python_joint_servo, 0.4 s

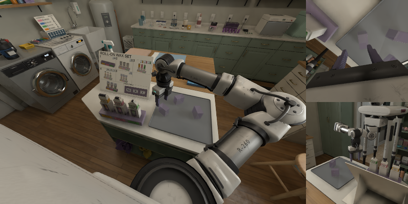R joints 43 103 -81 118 -74 92 10, 636 125 135, -1 -1 -100, 91 -41 0, 60. Torso joints 632. Base. Camera 244 28 563, 63 24 -74, 36 -93 0
arm.servo_j([0.753, 1.795, -1.413, 2.064, -1.296, 1.612, 0.180])
arm.gripper.move(0.060)
torso.move(0.632)
base.move(0.000, 0.000, 0.000)

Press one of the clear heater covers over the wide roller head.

arm.servo_j([0.767, 1.749, -1.503, 2.036, -1.383, 1.559, 0.196])
